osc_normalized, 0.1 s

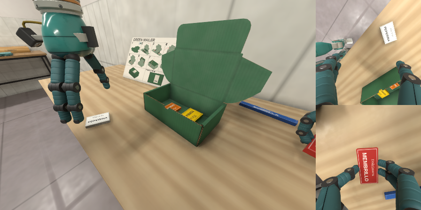R 345 -385 64, 1 1 -100, 88 48 1, 40, tips 0 -29 145, 12 28 146, -12 28 146. L 417 153 153, -1 0 -100, 100 -1 -1, 126, tips 0 75 145, 12 -74 147, -12 -74 147. Base. Head 0 33. Camera 197 0 270, 84 0 -54, 0 -100 0

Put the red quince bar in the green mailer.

[0.022, 0.129, 0.069, 0.000, -0.002, 0.020, 0.60, 0.000, 0.000, 0.000, 0.000, 0.000, 0.000, 0.000, 0.000, 0.000, 0.000, 0.000, 0.000, 0.000, 0.000, 0.000, -1.00, 0.000, 0.000, 0.000, 0.000, 0.000, 0.000, 0.000, 0.000, 0.000, 0.000, 0.000, 0.000, 0.000, 0.000]
